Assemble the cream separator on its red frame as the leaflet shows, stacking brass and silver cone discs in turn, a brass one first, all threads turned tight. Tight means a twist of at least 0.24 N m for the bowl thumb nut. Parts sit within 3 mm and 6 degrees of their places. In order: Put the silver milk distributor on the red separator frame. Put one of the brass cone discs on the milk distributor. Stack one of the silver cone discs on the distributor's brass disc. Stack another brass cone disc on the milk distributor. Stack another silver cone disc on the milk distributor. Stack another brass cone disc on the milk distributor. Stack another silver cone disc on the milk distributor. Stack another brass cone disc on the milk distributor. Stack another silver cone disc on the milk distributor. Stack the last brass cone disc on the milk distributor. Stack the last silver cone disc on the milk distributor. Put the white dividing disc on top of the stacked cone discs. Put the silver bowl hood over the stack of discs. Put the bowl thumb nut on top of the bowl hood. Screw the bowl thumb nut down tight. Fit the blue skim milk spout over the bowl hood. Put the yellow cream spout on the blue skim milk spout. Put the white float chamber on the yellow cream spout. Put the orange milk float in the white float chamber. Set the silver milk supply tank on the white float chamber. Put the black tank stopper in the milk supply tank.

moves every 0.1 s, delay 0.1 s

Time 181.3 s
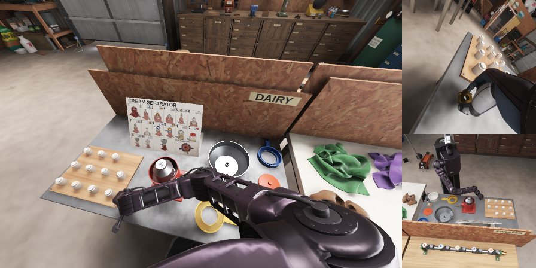C550 R419665284500600501409500541016t513518605i513557606m505537556r492534550l483534546e506609287 E482550

R505468503500483499500t500506498i500494498r499501499
R507467504500482500500t501507498i501492498l500501499
R509467506499481500500t501509498i501491498m500501498r499501498e510475530
R511467507499481500500t501510498i501491498l500500498e510472529
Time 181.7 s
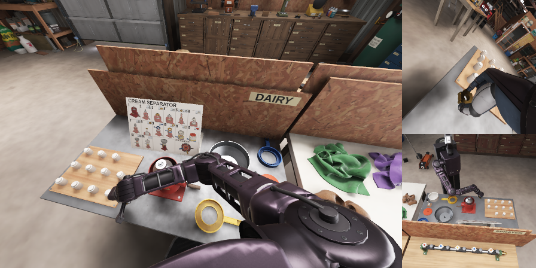C550 R422652285500600501402500517015t513518604i513556605m505537556r492535550l482534545e509602297 E482550

R513469508500482500500t500511498i501489497r500501498l500500498e512472526
R515470508500482500500m500500499
R516471509500481499500t501513498i502488497m500500499l500501499
R517471510499481499500
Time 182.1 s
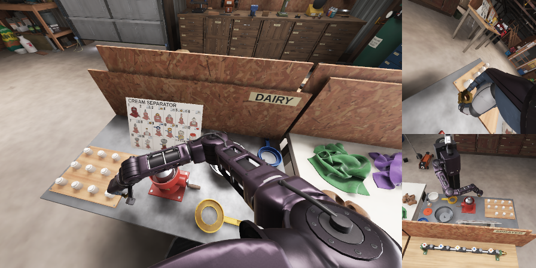C550 R429637289500600501401500487015t513519604i513556605m505537553r491536547l482535543e516588311 E482550

R518472511499481500500
R519473512500481500500
R520475512500481499500
R521476513500482499500
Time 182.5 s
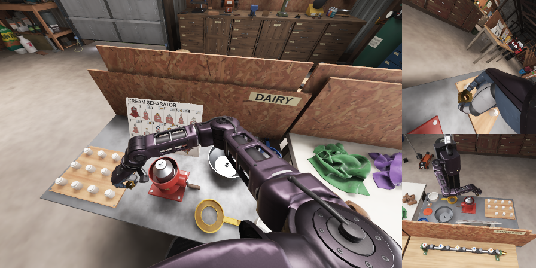C550 R436627294500600501407500463015t513519605i513556605m505538553r491536547l482535543e521580316 E482550

R522476514499482500500
R522477514499481500500
R523479514500481499500
R524481515500481499500
